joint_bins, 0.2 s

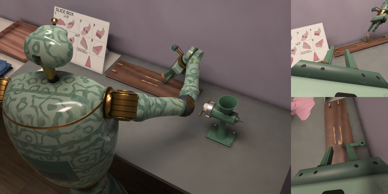R joints 45 38 -21 69 -129 103 -101, 560 -298 977, 19 66 -73, 96 -29 -1, 41. L joints 37 54 -91 123 -58 -62 106, 407 114 996, 87 -50 5, -43 -79 -43, 34. Torso joints 391. Base. Camera -667 -568 2119, 65 22 -72, 22 -97 -9

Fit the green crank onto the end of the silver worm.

127 125 127 126 124 122 134 95 127 127 126 121 112 123 126 79 128 128 128 128
